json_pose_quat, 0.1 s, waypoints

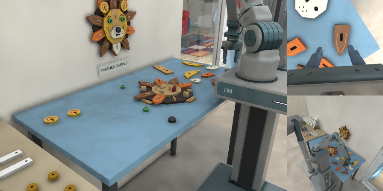R -336 -261 896, 0 0 -100, -80 60 0, 62. Base. Camera 1118 275 1302, -71 -59 -39, -64 77 -1
{"arm": {"position": [-0.336, -0.261, 0.896], "rotation": [0.000, 0.447, -0.895, -0.002], "gripper": 0.062}, "base": [0.000, 0.000, 0.000]}

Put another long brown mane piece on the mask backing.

{"arm": {"position": [-0.359, -0.257, 0.878], "rotation": [0.000, 0.399, -0.917, -0.002]}}
